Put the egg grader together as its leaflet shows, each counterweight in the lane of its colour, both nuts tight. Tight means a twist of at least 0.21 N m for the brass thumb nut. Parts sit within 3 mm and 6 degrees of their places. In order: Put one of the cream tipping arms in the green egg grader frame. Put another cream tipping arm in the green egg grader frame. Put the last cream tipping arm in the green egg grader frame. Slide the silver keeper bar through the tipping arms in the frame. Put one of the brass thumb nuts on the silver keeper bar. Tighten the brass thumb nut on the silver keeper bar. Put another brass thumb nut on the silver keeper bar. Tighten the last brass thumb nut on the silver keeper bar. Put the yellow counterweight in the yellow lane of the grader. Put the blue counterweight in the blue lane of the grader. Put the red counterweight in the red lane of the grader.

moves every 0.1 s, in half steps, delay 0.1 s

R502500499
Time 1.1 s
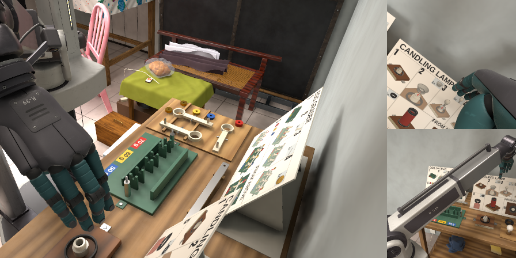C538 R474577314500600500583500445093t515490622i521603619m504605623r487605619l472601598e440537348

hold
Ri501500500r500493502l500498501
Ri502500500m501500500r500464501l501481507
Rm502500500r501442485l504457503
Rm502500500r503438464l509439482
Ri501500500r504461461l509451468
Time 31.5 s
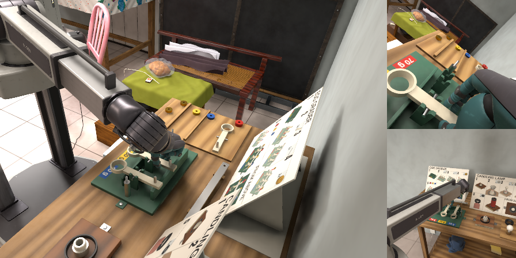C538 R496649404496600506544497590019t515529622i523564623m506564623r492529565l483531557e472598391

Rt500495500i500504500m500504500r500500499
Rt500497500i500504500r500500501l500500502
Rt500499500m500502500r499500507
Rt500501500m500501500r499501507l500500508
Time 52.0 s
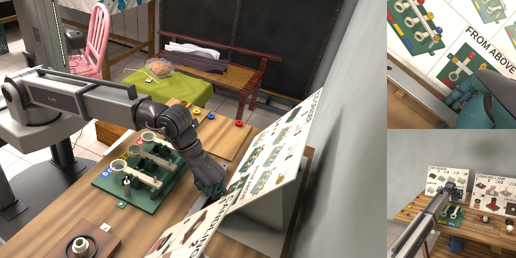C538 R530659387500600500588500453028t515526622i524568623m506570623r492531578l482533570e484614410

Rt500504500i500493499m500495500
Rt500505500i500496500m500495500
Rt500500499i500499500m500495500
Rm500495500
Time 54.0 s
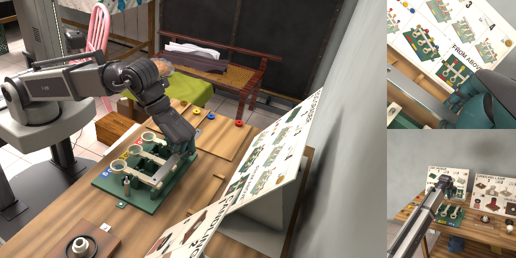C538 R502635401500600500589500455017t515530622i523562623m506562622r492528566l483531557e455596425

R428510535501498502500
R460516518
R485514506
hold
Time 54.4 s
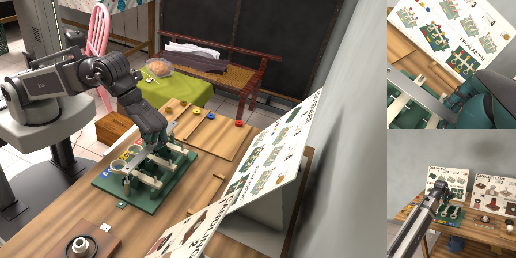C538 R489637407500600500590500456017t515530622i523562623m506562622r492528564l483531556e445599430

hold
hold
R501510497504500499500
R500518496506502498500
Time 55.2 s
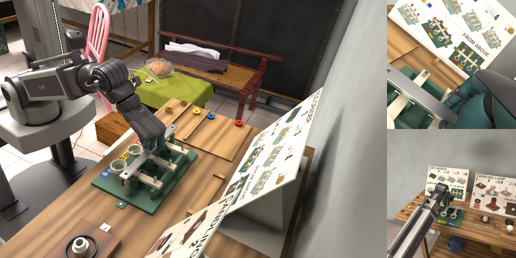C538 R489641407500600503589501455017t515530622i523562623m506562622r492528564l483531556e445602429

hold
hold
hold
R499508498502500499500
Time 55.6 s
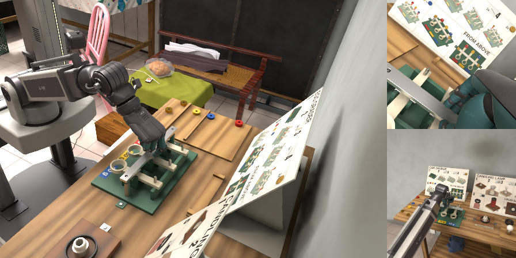C538 R489643407501600503589501455017t515530622i523562623m506562622r492528564l483531556e445603429

R499514498
R499516498
R501514497
hold
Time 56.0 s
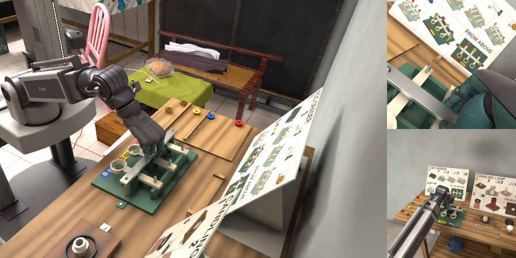C538 R489646407501600503589501455017t515530622i523562623m506562622r492528564l483531556e444605429

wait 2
Rt501510497i500495499m500496498
Rt501500500i500499500m500499500r500501500
Rt500499500i500501500m500501500r500500501
Rr500499500
Rt500500499i500501500m500501500r500500499
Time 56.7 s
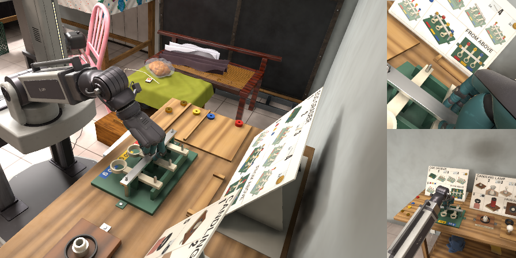C538 R489646407501600503589501455021t515528622i523563623m506564623r492528565l483531556e444606428

Rt500499500i500502500m500501500r500500499
Rt500496500i500506500m500505500r500501500l500500501
Rt500496500i500507500r500500504l500500505
Rt500498500i500504500r499502508l500499507
Rm500502500l499501507
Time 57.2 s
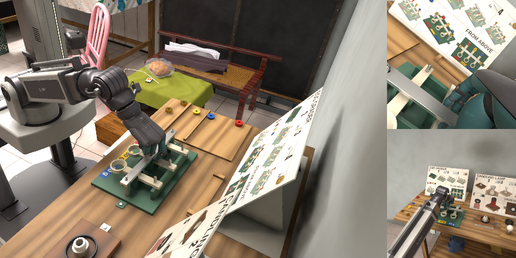C538 R489646407501600503589501455029t515525622i523569623m506568623r492528567l483530559e444606429

R499488498t500501500r499501504l500501505
R499466498r500501503
R502450499r500501503l500501502
R502452499r500501503l500501502
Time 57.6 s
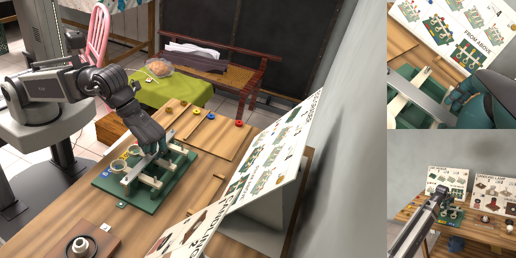C538 R489641407501600503589501455029t515525622i523570623m506570623r492530574l482531565e444601428

R501466497r500501503l500501506
R499486498502500499500l500501505
Rl500501502
Rl500500501
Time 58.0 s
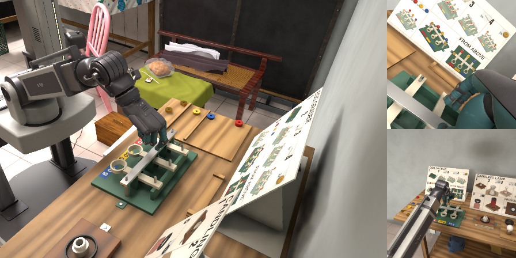C538 R489636407501600504589501455029t515525622i523570623m506570623r492531578l482532570e444597428

R501500497l500500501
hold
hold
R501500497
hold
R501500497
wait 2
Rt500499500i500502500
Rt500492501i499510500m500493497
Rt500480502i497522499m499481488
Rt500470501i495528497m500472475
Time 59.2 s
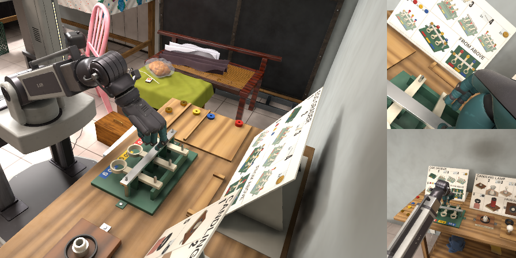C538 R489636407501600504589501455034t515521623i523575623m506566621r492531578l482532570e445597428

Rt501476499i494524495m500476470
Rt500483498i495514496m501488482
Rt500492498m501494491
Rm501497494
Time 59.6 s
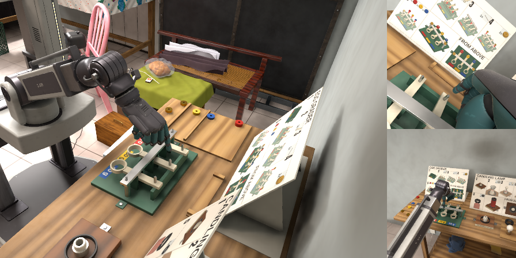C538 R489636407501600504589501455063t515493623i516603619m506539593r492531578l482532570e445597428

hold
R502500510500504500500t500503500i500497501m500499496
R504500533500514500500t500507500i500494502
R507500562499524503500t500510500i499491503
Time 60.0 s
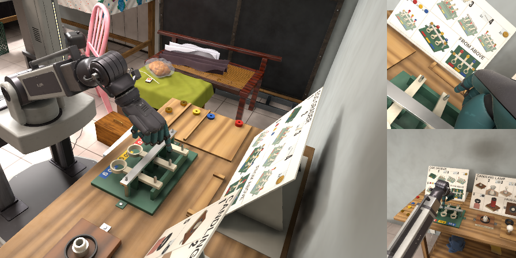C538 R489636408501600504588501453062t515492622i516602619m506536587r492531578l482532570e445597431

R510500591499536503500t500510500i499490503
R511502610499542503500t500510496i499490497
R512502620501546502500t500511489i500489491
R513500622501548502500t500510487i501489485
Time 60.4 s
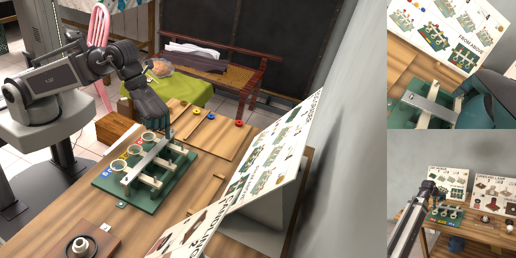C538 R491636428501600502573501431042t515505620i515589621m506536587r492531578l482532570e449598455

R513500622499548503500t501509488i502490486
R513500622499548503500t501509493i502490492
R514500623501548502500t501506497i501496497
R515504621501546504500t500505497i500497499
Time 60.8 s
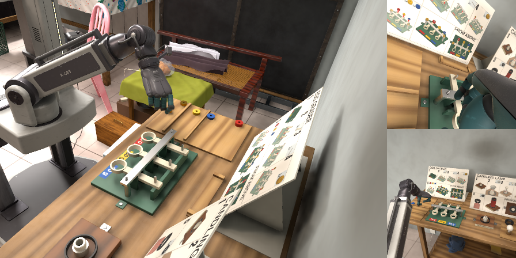C538 R493635454501600500544500410023t516518607i517576606m506536587r492531578l482532570e456598482

R513512615501546504500t500501499i500498499
R511530601501540504500t500505499i501493498m500499498r500499498l501500499
R510552582503532501500t500501499i500498500m500501500r499500500l500500501
R507568557503522501500t500504499i500497499m500500499r500500499l501500500
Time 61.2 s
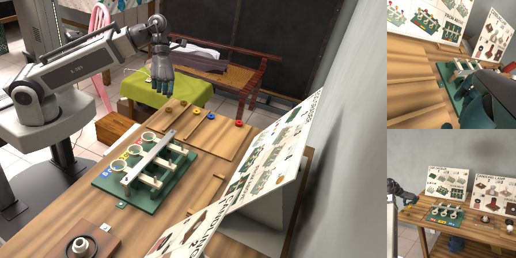C538 R495639477501600499515499401017t517522605i517572604m506536586r492531577l482532570e465602502

R505574535503514503500t500500499i499502501m500501501r500500501l500500501
R504568516
R502556506503502501500
R500536500i500501500
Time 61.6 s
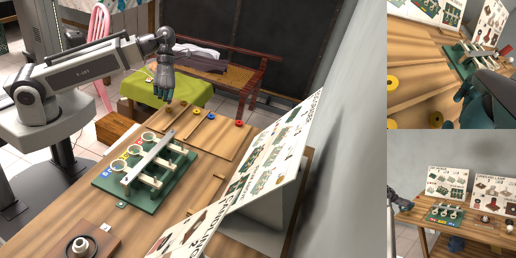C538 R496654484500600500506500400017t517523604i517573605m506536586r492531578l482532570e467613506

hold
R500502496
hold
hold
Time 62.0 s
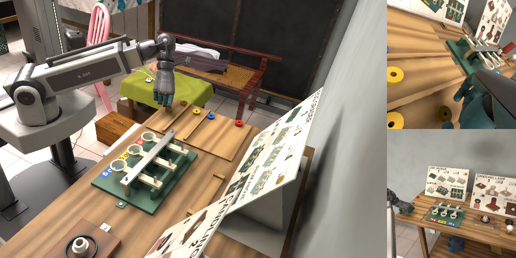C538 R496657484500600500506500400017t517523604i517573605m506537587r492531579l482532570e467614506

R502514499
R504528499
R503532497
R501524497500502500500
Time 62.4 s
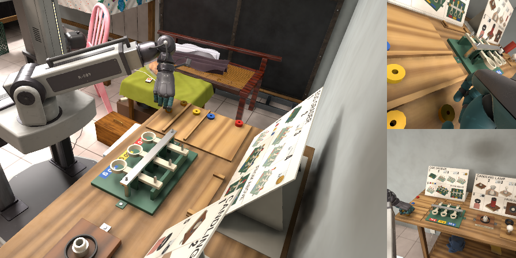C538 R496661484500600500506500400017t517523604i517573605m506537587r492531579l482532570e467618506

R499514498
R499504498500500500500
R501500497
hold
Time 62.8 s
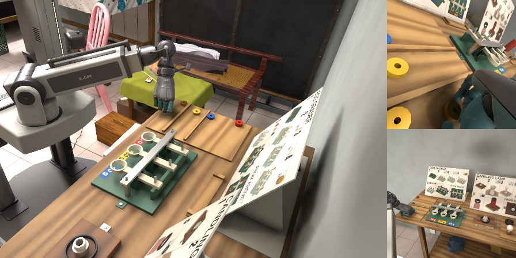C538 R496663484500600500505500400017t517523604i517573605m506537587r492531579l482532570e467620506

Rt501501500i500499500
Rt501505500i500495500
hold
Ri500495500
Rt500502500i501495500
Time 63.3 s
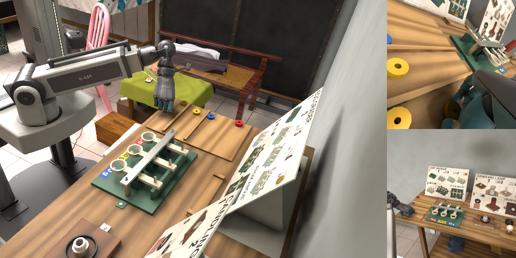C538 R496663484500600500505500400011t518527604i517569605m506537587r492531579l482532570e467620506

Ri501495500
Rt500502500i500498500
Rt500500499i500499499r500500499
Rt500502498i500497498m500499497r500499497l501500498
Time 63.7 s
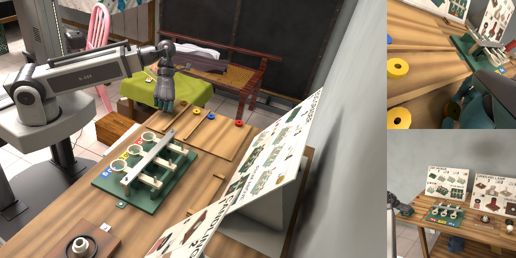C538 R496663484500600500505500400009t517528604i518566605m506537587r492531578l482532570e467619506

Rt500505498i501494497m500498496r500499496l502499496
R499496498m500498496r500499496
R499472498t501506498i501493497m500498496r500499496l502499496
R500444496i501493497m500498496r500499496l502499496
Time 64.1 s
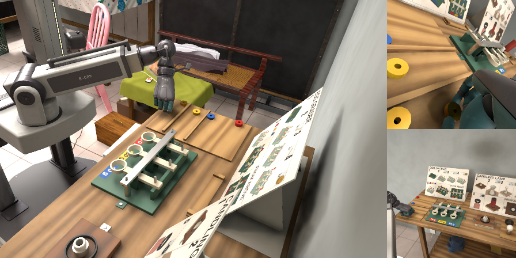C538 R496661484500600500505500400006t517529604i518565605m506534582r492530575l483531566e467618506

R501420491500498500500t501506498m500499496r500499496l501499496
R502408484500496500500m500499496r500499496l501499496
R502416456500488500500m500499496r500499496
R501436425500480500500m500499496r500499496l500500498
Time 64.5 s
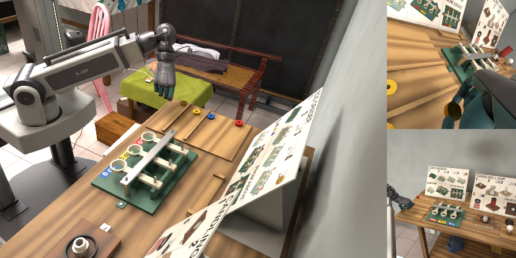C538 R497644480500600500509500400005t518529604i518565605m507533577r492529570l484529561e467603503

R499464393500472500500m500499496r500499496
R499488376500466500500m500499496r500499496l500501499
R495498367498464501500
R490500364497466499500m500500497r500500497l501501499
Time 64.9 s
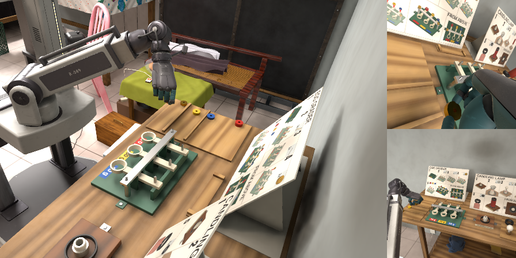C538 R496639457499600501531501405004t518529604i518565605m507532573r492528567l483530559e462600482

R486502364499466498500
R482502365499464498500m500501498l500501499
R476500368497464499500
R470500368497464499500r499501498
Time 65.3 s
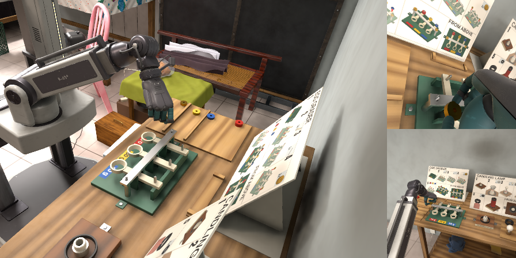C538 R493639429499600501554502416005t518529604i518565605m507532570r492528565l483531557e454600457

R465500367497464499500
R462500369499464498500
R458502370499464498500
R455502374497462499500
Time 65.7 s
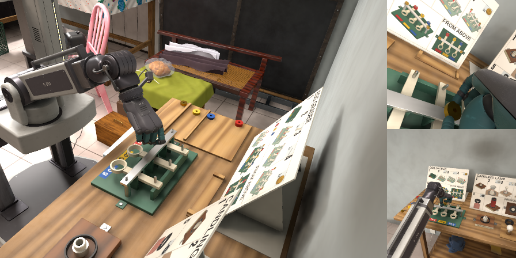C538 R485639403499600501574501433005t518529604i518565605m507533570r492529565l483531557e444600431

R454500383497464499500
R457500395499468498500
R468506422500476500500
R480512454498486501500
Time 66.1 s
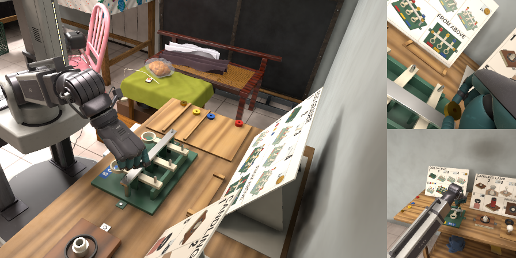C538 R477640381500600501588501452005t518529604i518565605m507533570r492529565l483531557e436600409

R492510480498494501500
hold
hold
hold
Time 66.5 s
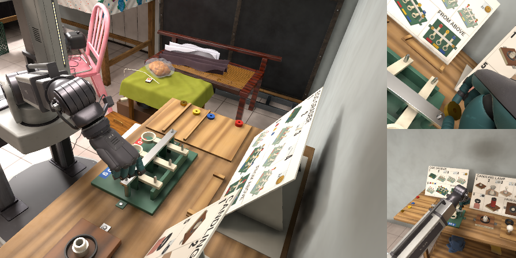C538 R475641379500600500589500455005t518529604i518565605m507533570r492529565l483531557e435601406

hold
hold
R501500502
hold
hold
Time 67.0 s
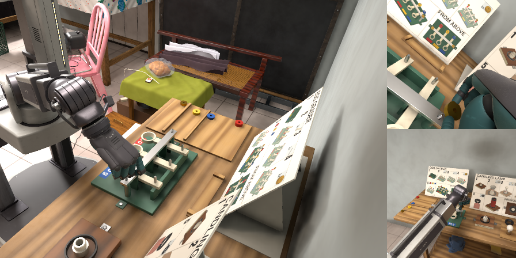C538 R475641379500600500589500455005t518529604i518565605m507533570r492529565l483531557e435601407

hold
R501510502
R501518504
R501520504
R500514500
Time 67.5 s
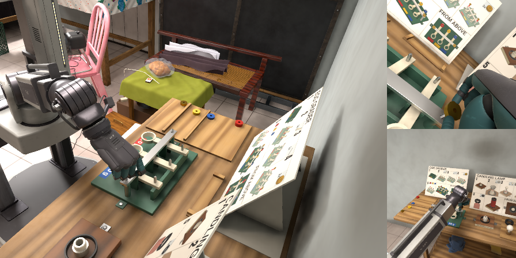C538 R476643380500600500589500455005t518529604i518565605m507533570r492529565l483531557e435603407

R500512500
R501510497
hold
hold
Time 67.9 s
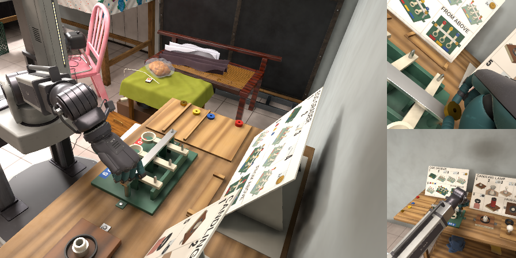C538 R476646380500600500589500455005t518529604i518565605m507533570r492529565l483531557e435605407

R500500500
hold
hold
R501502497
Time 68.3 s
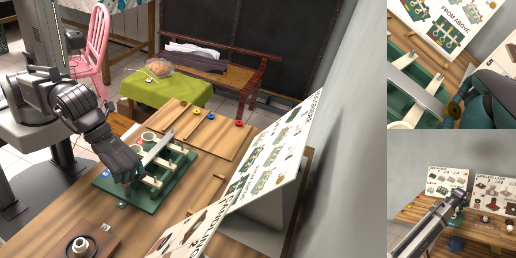C538 R475646380500600500589500455005t518529604i518565605m507533570r492529565l483531557e435605408

R501504497
R502504499
R502504499500506500500
R500504500500538500500
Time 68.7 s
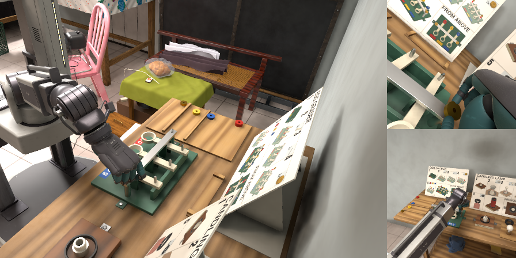C538 R476646380500600500588500453005t518529604i518565605m507533570r492529565l483531557e435605408

R500502500500576500500
R500502500500596500500
R502502499500600500500
R503502501498600501500
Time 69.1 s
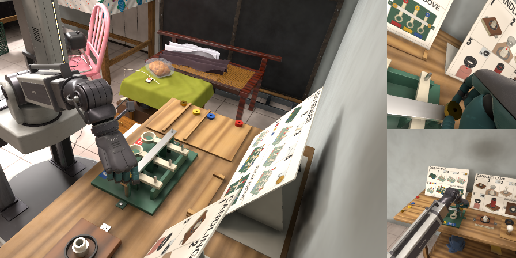C538 R475647380500600501546501411004t518529604i518565605m507533570r492529565l483531557e442606419

R503502501499600503500
R502502499501600502500
R502502499501594502500
R502502499499560503500
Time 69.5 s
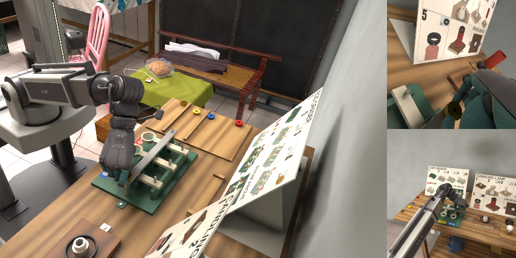C538 R475647381501600501478501402004t517530604i518565605m507533570r492529565l483531557e458605422

R502502499499524503500
R502502499
hold
Rt500504499i501494498r500500498
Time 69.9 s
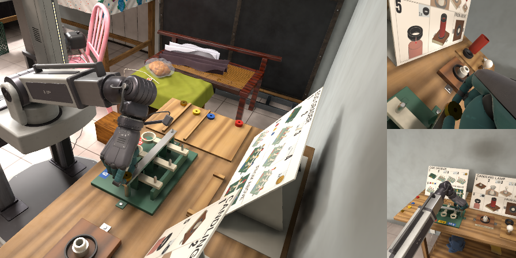C538 R475647381500600500468500405005t517530604i518566605m507533570r492529565l483531557e462605422

Rt500501499i500498499r500500499
Rt500499500i500501500r500500501
Rr500500501
Rt500498500
Ri500501500r500500499
Rt500496501i499503500
Rt500494501i499507500m500500505r500500503l500500503
Rt499492502i499510500m500501510r500501506l500500504
